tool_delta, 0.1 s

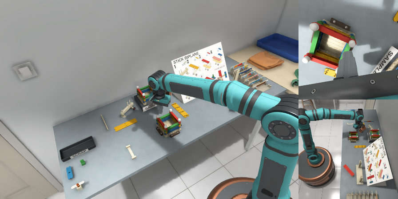R -5 786 753, 0 100 0, -91 0 41, 0. Base. Camera 902, -6 67 74, 100 9 0

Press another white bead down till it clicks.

R456466498 B500500500
